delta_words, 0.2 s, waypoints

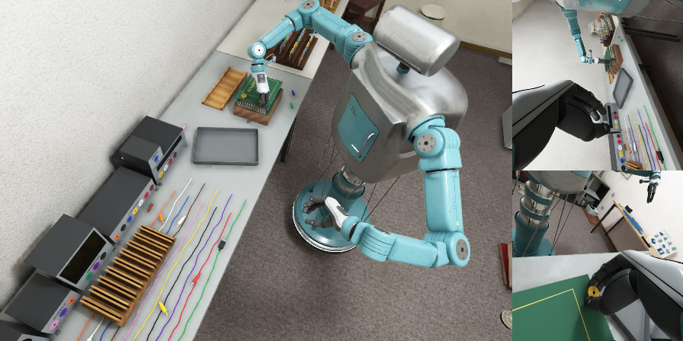R 81 979 1044, 0 100 0, 21 0 -98, 17, tips 14 27 124, 24 58 126, 6 60 125. L 200 810 383, -67 73 12, 5 21 -98, 15, tips 15 -32 125, 24 -62 125, 6 -62 126. Base. Camera 1110, 4 83 55, 100 -5 0

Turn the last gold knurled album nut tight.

R down 1 away 1 cw 23 close 15t502514496i498492497m500492497 L right 0t500500501i500500500m500500500 B500500500
